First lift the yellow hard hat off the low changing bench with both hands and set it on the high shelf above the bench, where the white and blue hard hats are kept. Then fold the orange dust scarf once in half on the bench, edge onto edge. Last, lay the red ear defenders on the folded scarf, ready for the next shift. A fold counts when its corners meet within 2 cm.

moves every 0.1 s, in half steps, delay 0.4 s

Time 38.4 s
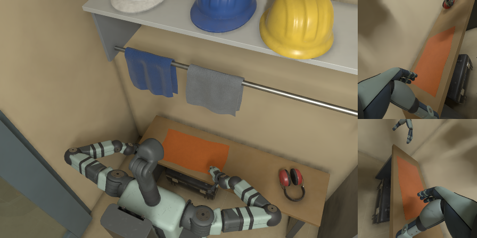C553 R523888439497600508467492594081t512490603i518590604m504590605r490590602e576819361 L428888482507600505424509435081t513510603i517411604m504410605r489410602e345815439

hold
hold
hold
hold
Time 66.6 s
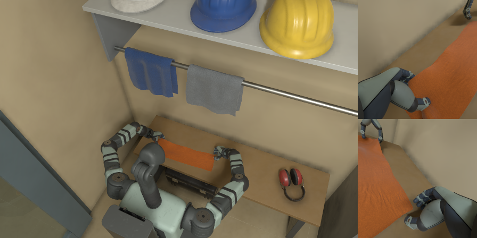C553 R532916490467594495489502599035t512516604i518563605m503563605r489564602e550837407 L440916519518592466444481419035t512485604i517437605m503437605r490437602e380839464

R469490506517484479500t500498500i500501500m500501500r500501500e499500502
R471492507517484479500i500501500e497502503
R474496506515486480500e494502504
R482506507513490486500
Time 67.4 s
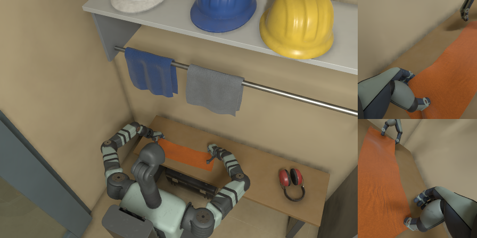C553 R523913494491599510470488595039t512513604i518565605m503565605r489565602e551835407 L440916519518592466444481419035t512485604i517437605m503437605r490437602e380839464

L469498511
L471500512
Rt501500500 L472500514
Rt501500501 L474498515
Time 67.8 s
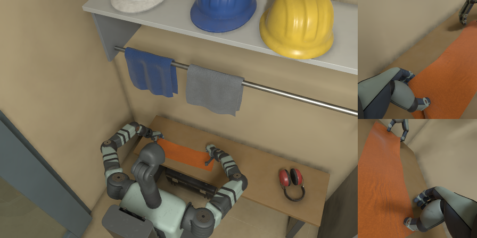C553 R522918495495599513466486593039t512513604i518565605m503565605r489565602e549838408 L437916520519592466444481419035t512485604i517437605m503437605r490437602e380839464

L476498511
L484498506
Lr500499500
Rt498496500 Li500501500m500501499
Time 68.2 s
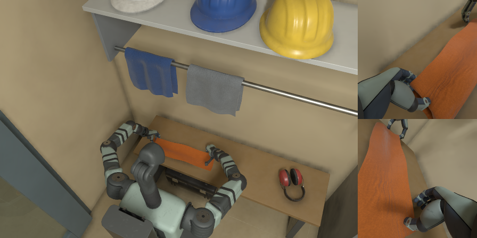C553 R522918496495599513466486593038t513514604i518565605m503565605r489565602e548838408 L431916522519592466444481419036t513485604i517436605m503437605r490437602e380839464

Lr500498500
Rt497495500 Li500502500
Rt497494500 L500498500
L500498506m499502500
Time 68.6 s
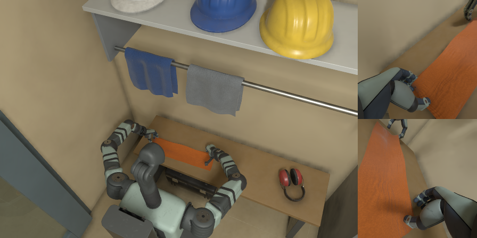C553 R521918496495599513466486593036t514516604i518565605m503565605r489565602e548838408 L428916524518592466444481419036t512485604i518436605m504436605r490437602e380838465

Rt496494500 L500498515r500498501
Rt496493500 L500498520
L501496522
Rt496493500 L503496523i500502500r500497501
Rt496493500 L503496523
Rt496492500 L504496521
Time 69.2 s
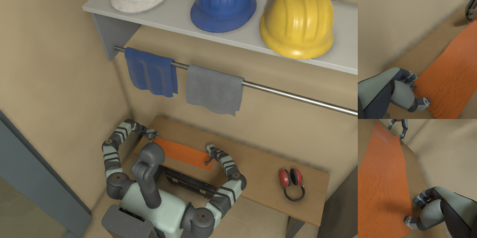C553 R521918496495599513466486593037t514516604i518565605m503565605r489565602e548838408 L428916526519592466444481419036t512485604i518436605m504436606r490437602e383838465

L503494519r500496500
L502492512m498503498
Li500502500
hold
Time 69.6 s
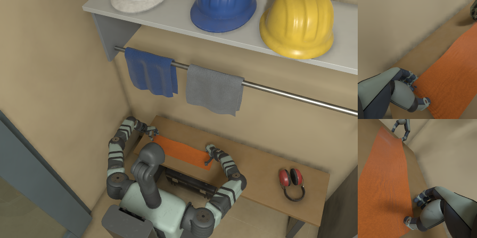C553 R521918496495599513466486593038t513515604i518565605m503565605r489565602e548838408 L429916531519592466444481419036t512485604i518436605m504436606r490437602e392837468

Rt496493501 Lm499504498r500496501
L499500497
L500506494505500498500
L500506494513500495500m499505498
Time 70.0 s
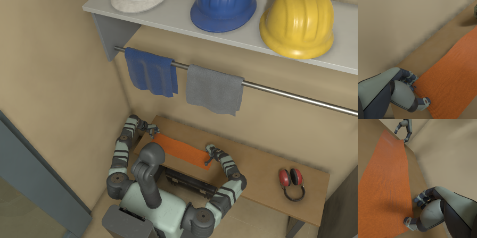C553 R521918496495599513466486593039t513514604i518565605m503565605r489565602e548838408 L430915533518592466444481419036t512485604i518437605m503435605r489437602e400837470

L498506495522500490500
L500508496530498486500m499505499
Rt497493499 L500510494532498485500r500495501
L500508494530498486500
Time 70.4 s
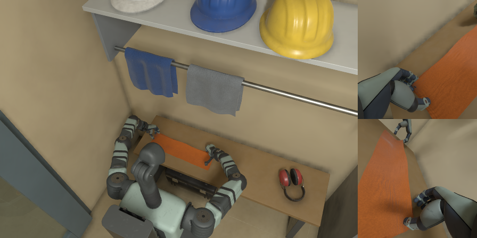C553 R521917496495599513466486593039t512513605i518565605m503565605r489565602e548838408 L430916533520593469443485419035t512485604i518437605m503436605r489437602e395838469

L500506494523500488500
L500506496515500491500i501500500r500494501
Rt498494500
Rt498495500 L501502498503500499500t500501500i500498500m499503499r500492501
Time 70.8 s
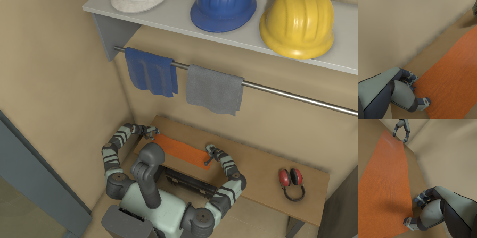C553 R521918496495599513466486593039t512513605i518565605m503565605r489565602e548838408 L430918533528595487443505418035t512485604i518438605m503437605r489438602e380843463

L501502498503500499500t500502500
L501502498503498497500i499498500m499503499r500491501
L503500499505498498500t500505500i500496500m499501499r500489501
Rt499496500 L502500501506500496500t500504500i500498500m499502499r500490501
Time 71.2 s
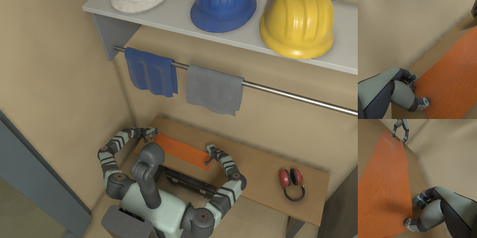C553 R521918496495599513466486593040t512512604i518565605m503565605r489565602e548838408 L431918533532595496444515419035t513485604i518438605m503436605r490437602e375846459

L502498501508500497500t500507500i500496500m499499499r500487500
L502498501508500497500t500506501i500499500m500502499r500490500
L504498502508500497500t500510500i500496500m500499499r500486499
L503498503509500495500t500508500i500499500m500502499r500489500
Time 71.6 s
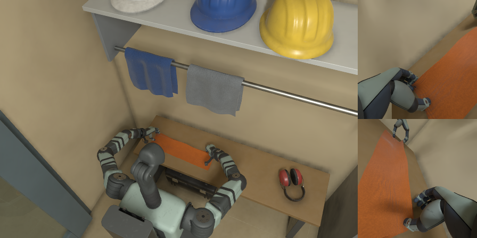C553 R521918496495599513466486593040t512512604i518565605m503565605r489565602e548838408 L431918534533594499444519419039t513486604i518434605m503434605r490434602e374846458

Rt499497500 L504498502509500495500t500512500i500496500m499499499r500486499
Rt499497501 L502496501508500497500t500509500i500499500m499501499r500490499
L502498501508498497500t500512500i500496500m498497500r500489499
L502498501506498496500t500509499i500498500m498498500r500494499
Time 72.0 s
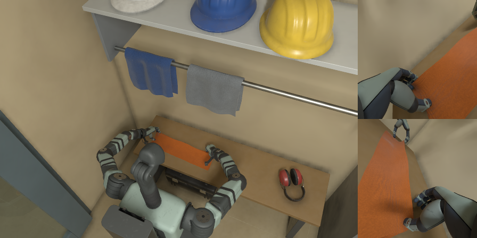C553 R521918496495599513466486593040t512512604i518565605m503565605r489565602e548838408 L432917534536593503444524420045t513488604i518431605m503430605r490430602e373847457

L502500501506500496500t499512499i500495500m498494500r501495499
Rt500497500 Lt498512498i500494500m501493500r500502500e504514495
L503502497r500504501
Rt500498500 Lm501497501r500504501
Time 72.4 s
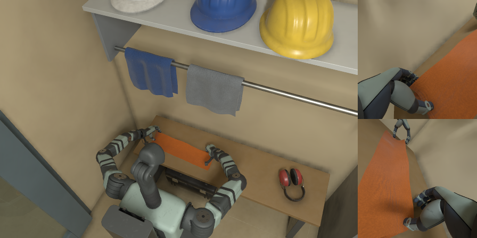C553 R521918496495599513466486593040t512513605i518565605m503565605r489565602e548838408 L432917536538592509446530422054t514495605i518428606m503429605r489418602e372848456

hold
Lt498504499
Lt498502500
R502502494 L502502496
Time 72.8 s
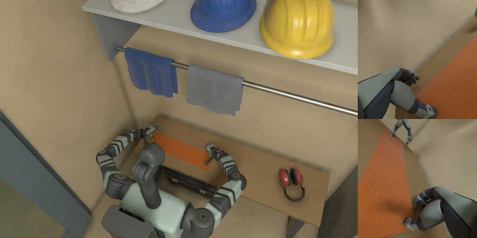C553 R521918496495599513466486593040t512513605i518565605m503565605r489565602e548838408 L432916536539591511446532422070t514504604i518422606m503422605r489419602e372850455

R502486494t500498499 L500488494t497501500
R500464489t500496499i500502500m500502500r500502500 L499470491t497500500
R494438474t500498499 L499444478501502503500t499498500
R488426451498500499500t500499500i500502500m500502500r500503500e547458466 L496428457502506510500t501495501
R484432430t500499500i500504500m500503500r500504500e551460456 L496432433501510518500
R481444421496500498500t500500501i500502500m500502500r500502500e548460453 L496444418499514523500
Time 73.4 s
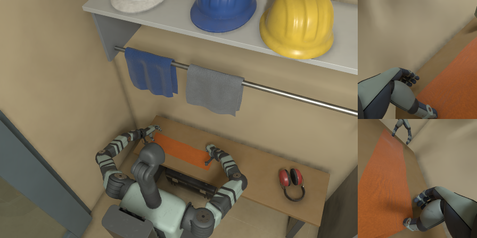C553 R522916495496599513466487593041t512511604i518565605m503565605r489565602e549837408 L432915535539592510446532422071t512506604i518422606m503422606r489420602e371849455

R481450416t500497500i500505500m500505500r500504500e541466454 L495452409499514528500t501498500
R479448417496500498500t501499500i500501500m500501500r500501500e537468455 L495452409499514528500
R480452420496500500500t501496500i500504500m500504500r500504500 L496454416501514524500
R481456427496500500500t500499500i500501500m500501500r500501500 L497458425500514522500
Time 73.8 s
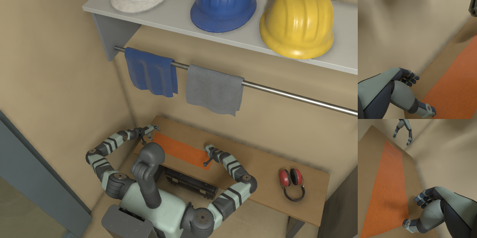C553 R519902485496599512466487593046t512510604i518568605m503568605r489569602e558828401 L431902526531595509439527425067t512501605i518422606m503422606r489420602e361840452

R487466444t500496500i500504500m500504500r500504500 L496470442499510517500
R491478464t500496500m500504500r500504500 L499480462500506511500
R496490483498498499500i500503500 L500490480500504506500
R499496493
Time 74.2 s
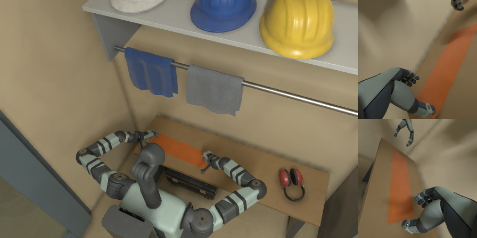C553 R515892468497600509467490594052t513507604i518572605m503572605r489572603e566821392 L430892508514599507428515432066t512500605i518422606m503422606r489420602e352830447

R499500497
hold
hold
hold
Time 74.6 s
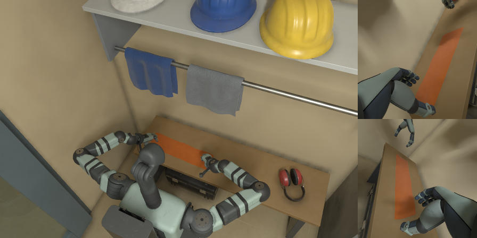C553 R513888461497600508466491594059t513503604i518575605m503575605r489576603e569818388 L429889501506600506425509435066t512500605i518422606m503422606r489420602e350827446

R516498494501508503500
R535496489502516505500
R557494483502524505500
R571494480503530508500
R582492476505536509500e523510430
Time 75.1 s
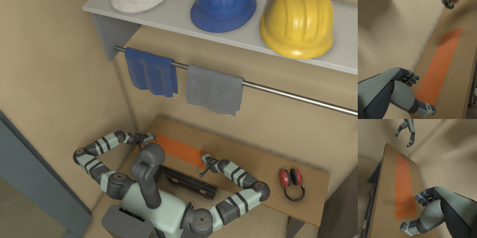C553 R513888461497600508466491594060t513503604i518575605m503576605r489576603e569818388 L429889501506600506425509435066t512500605i518422606m503422606r489420602e350827446

R585494473504538510500
R587492474505538509500
R584494475504536510500
R584494477504536510500
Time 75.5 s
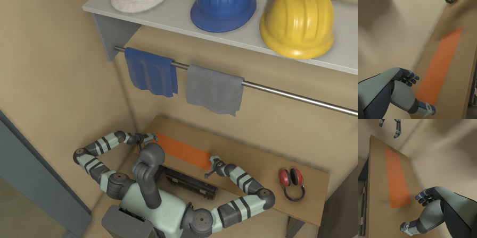C553 R526887458494599511485488598060t513503604i518575605m503576605r489576603e573817379 L429889501506600506424509435066t512500605i518422606m503422606r489420602e350827446

R586494476503538508500
R586494478503538508500
R586494478505536509500
R586496478504536510500
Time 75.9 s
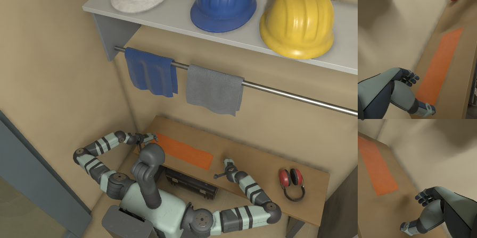C553 R543886453490598516513485598060t513503604i518575605m503576605r489576603e576819364 L429889501506600506425509435066t512500605i518422606m503422606r489420602e350827446

R585498479504538510500
R584498481503538508500
R587498480503538508500
R587498480505536509500
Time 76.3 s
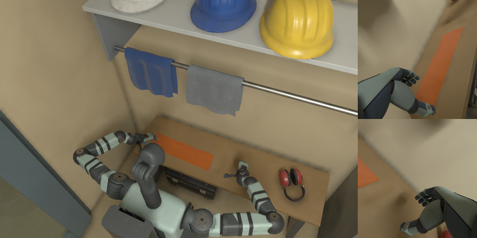C553 R562885448489597522540484590060t513503604i518575605m503576605r489576603e577818353 L429889501506600506424509435066t512500605i518422606m503422606r489420602e350827446

R588500483505536509500e499508487
R587500485505536509500
R588502483502538510500
R588500483502538510500
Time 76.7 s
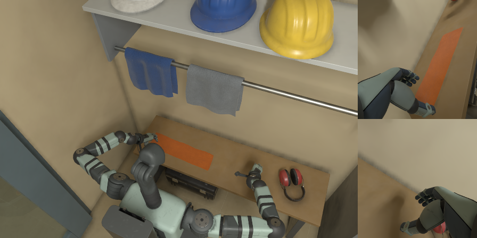C553 R580885444489596527564486576060t513503604i518575605m503576605r489576603e577818347 L429889501506600506425509435066t512500605i518422606m503422606r489420602e350827446

R587502485505538509500
R587504485505538509500
R587504485503536508500
R584502486503534508500
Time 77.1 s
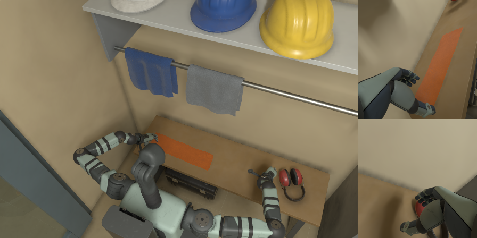C553 R598885441490594533582489556060t513503604i518575605m503576605r489576603e577819345 L429889501506600506424509435066t512500605i518422606m503422606r489420602e350827446

R575500488503532508500
R557500489502526505500
R537500494503516503500
R519500495502508501500
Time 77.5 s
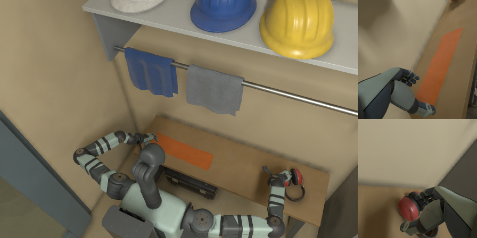C553 R617886438494592538595494531060t513503604i518575605m503576605r489576603e577819349 L429889501506600506424509435066t512500605i518422606m503422606r489420602e350827446

hold
hold
hold
R498498499
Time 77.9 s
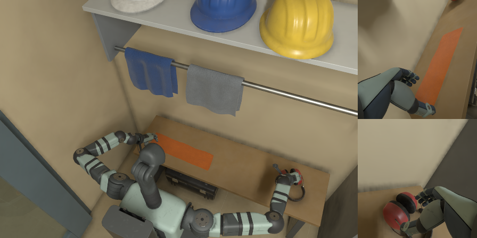C553 R628886437496591541599497516060t513503604i518575605m503576605r489576603e577819354 L429889501506600506425509435066t512500605i518422606m503422606r489420602e350827446

hold
R498498499
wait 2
R501514503
R504532506500498500500
R506548511500496500500
R505550513500496500500e496528529
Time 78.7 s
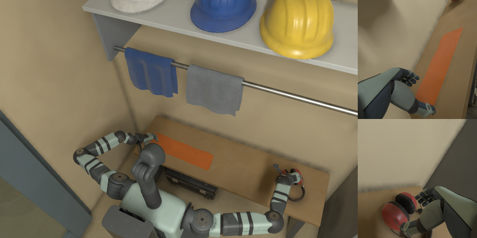C553 R628886437497591541599497515060t513503604i518575605m503576605r489576603e577819354 L429889501506600506425509435066t512500605i518422606m503422606r489420602e350827446

R503546514
R498542514
R497538516
R496538514500500500500
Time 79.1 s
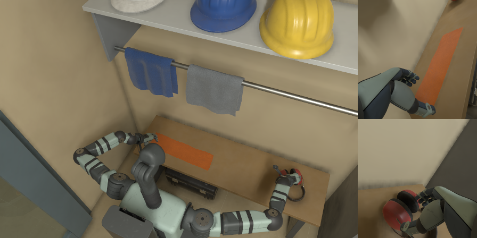C553 R629894439496591540598497517060t513503604i518575605m503576605r489576603e577821357 L429889501506600506424509435066t512500605i518422606m503422606r489420602e350827446

R497536516
R497536516
R496532514
R498526510
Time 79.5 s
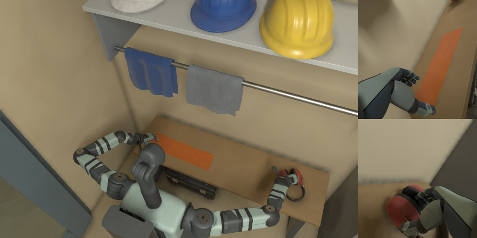C553 R629903442496591540598497518060t513503604i518575605m503576605r489576603e576826363 L429889501506600506424509435066t512500605i518422606m503422606r489420602e350827446

R498514506
hold
Rm501500500
hold
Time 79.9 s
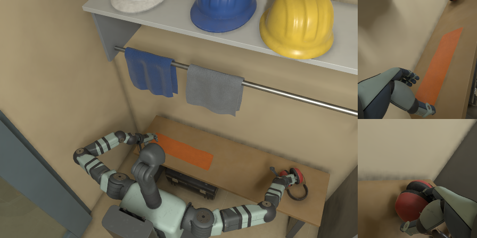C553 R629910445496591540598497518060t513503604i518575605m503575605r489576603e574831369 L429889501506600506424509435066t512500605i518422606m503422606r489420602e350827446

Rt500502500i500498500m500498500r500499500
Rt500506500i500494500m500495500r500496500
hold
Rt500505500i500494500m500501500r500496500
Rt500505500i500495500m500502500r500502500
Rt499500500i500499500
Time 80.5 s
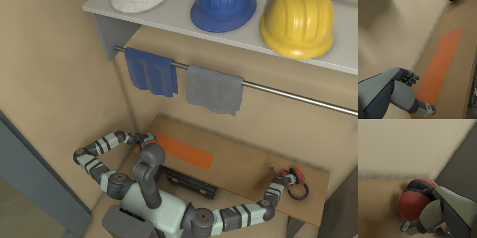C553 R629911446496591540598497518060t513503604i518575605m504575605r489576602e573832371 L429889501506600506424509435066t512500605i518422606m503422606r489420602e350827446

Rt501516498i499491499m500494499r500498500
Rt503533492i499481497m500488498
Rt505545484i499473494m500484497r501494500
R501484498r501494499
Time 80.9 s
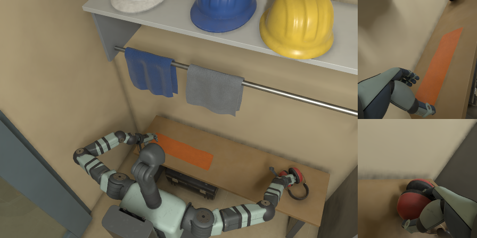C553 R629911446496591540598497518050t513508604i518570605m504573606r489574603e573832371 L429889501506600506425509435066t512500605i518422606m503422606r489420602e350827446

R501470498t505544482i500471492m500483496r500494499
R501452498r500493499
R498444499
R500440500
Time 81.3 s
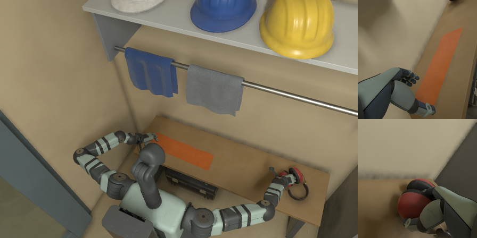C553 R629911446496591540598497518046t513512604i517569605m503571605r489574603e573832371 L429889501506600506425509435066t512500605i518422606m503422606r489420602e350827446

R500444500
R501454498
R498466499
R498480499t501544481
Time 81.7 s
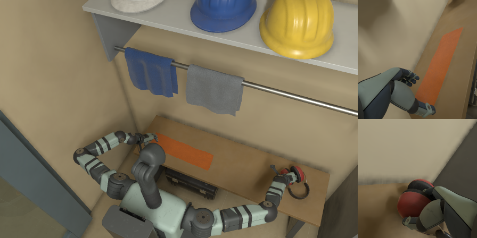C553 R629904446495591540598497518045t515512605i518569605m503570605r489572602e575827368 L429889501506600506424509435066t512500605i518422606m503422606r489420602e350827446

hold
hold
hold
R481496505501496498500
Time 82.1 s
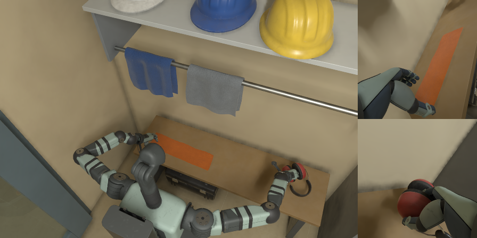C553 R629895446495591540598497518045t515512605i518569605m503570605r489572602e576823365 L429889501506600506424509435066t512500605i518422606m503422606r489420602e350827446

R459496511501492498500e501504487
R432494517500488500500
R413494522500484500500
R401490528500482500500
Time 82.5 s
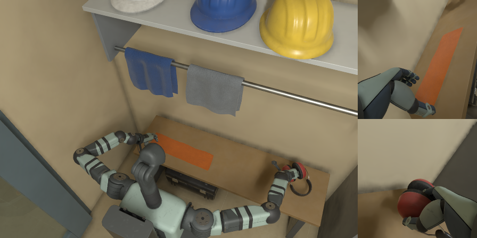C553 R629894446495591540598497518045t514512604i518569605m503570605r489572602e576822365 L429889501506600506424509435066t512500605i518422606m503422606r489420602e350827446

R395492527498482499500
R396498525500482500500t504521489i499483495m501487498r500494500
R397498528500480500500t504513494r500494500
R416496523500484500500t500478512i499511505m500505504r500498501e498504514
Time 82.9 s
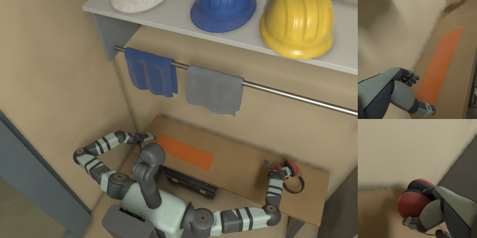C553 R616893449492591540597497526045t512512604i519569605m503570605r489571602e576822362 L429889501506600506425509435066t512500605i518422606m503422606r489420602e350826446

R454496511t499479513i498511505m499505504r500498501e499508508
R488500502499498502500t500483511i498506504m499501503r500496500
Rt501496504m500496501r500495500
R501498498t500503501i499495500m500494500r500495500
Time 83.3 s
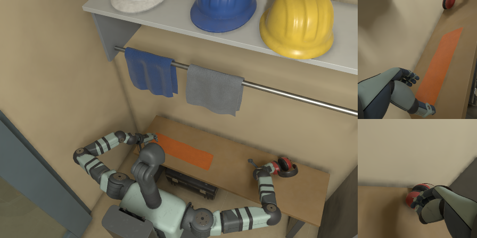C553 R594892455487591538592497538000t513551592i520542600m504550602r490563602e576821363 L429889501506600506425509435066t512500605i518422606m503422606r489420602e350827446

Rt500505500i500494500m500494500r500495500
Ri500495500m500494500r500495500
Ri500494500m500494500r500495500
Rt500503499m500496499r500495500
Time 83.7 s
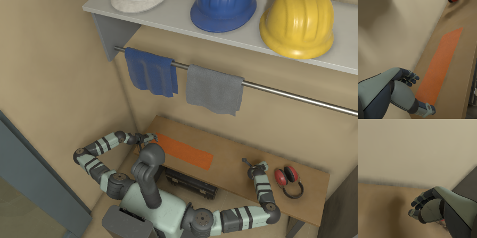C553 R589892457485592538591497542006t513532605i518550605m503553606r490559602e576822364 L429889501506600506424509435066t512500605i518422606m503422606r489420602e350827446

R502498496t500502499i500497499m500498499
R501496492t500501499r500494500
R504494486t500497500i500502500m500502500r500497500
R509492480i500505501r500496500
